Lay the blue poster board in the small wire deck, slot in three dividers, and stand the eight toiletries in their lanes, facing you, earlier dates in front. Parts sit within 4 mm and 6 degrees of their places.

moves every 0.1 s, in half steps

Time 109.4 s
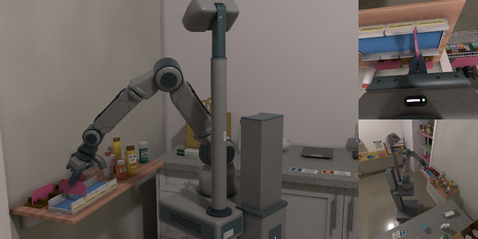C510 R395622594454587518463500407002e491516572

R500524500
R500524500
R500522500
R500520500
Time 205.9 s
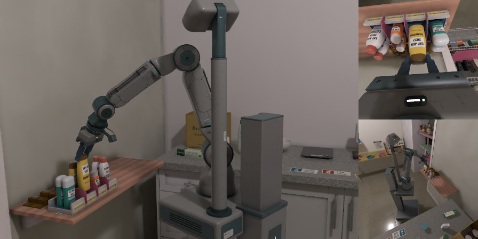C510 R404597601454587519463500407040e507503603

R496512500501500502500
R492526502499500503500
R494536501
R498536501
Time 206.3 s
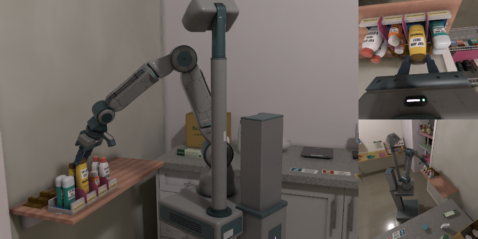C510 R402602601453586518463499407040e504504603

R500526500
R502516499
R503508501
R501504502500500500510
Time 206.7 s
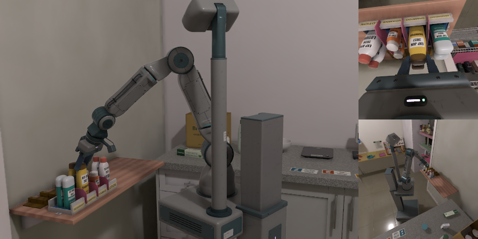C510 R402606601453586518463500407040e502505602

hold
R500500500
hold
hold
hold
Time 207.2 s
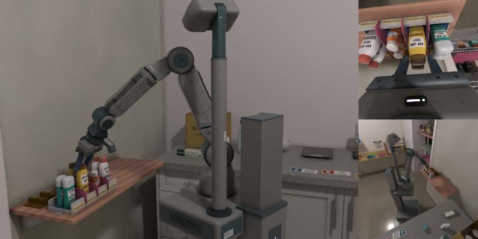C510 R402606601453586518463500407050e502505602

R504486500
R510468497
R519450496495500499500
R526438493487498498500
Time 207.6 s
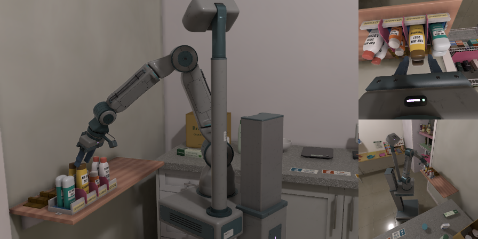C510 R404600600453587517463498407050e507503603

R543430498478496495500
R557428498473494493540
R556436499478494495540
R548450502487496498540
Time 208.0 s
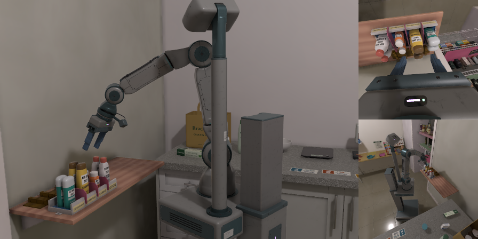C510 R415585600456590501466484407080e523499605

R533466504495500499520
R521476504
R511488503
hold
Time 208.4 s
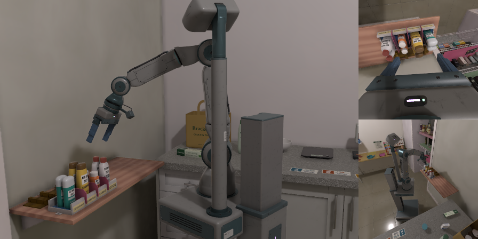C510 R420579600456590498467482408100e530498605

R500500500
hold
hold
hold
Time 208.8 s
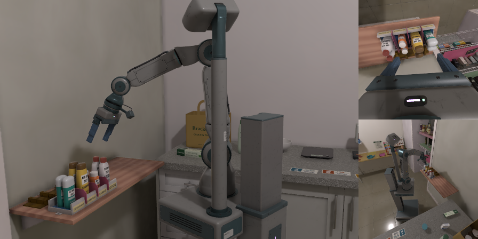C510 R420579600456590498466482408100e530498605

hold
hold
hold
hold
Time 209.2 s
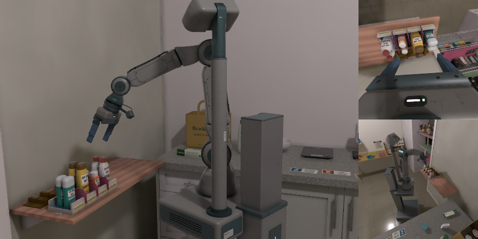C510 R420579600456590498466482408100e530498605

done
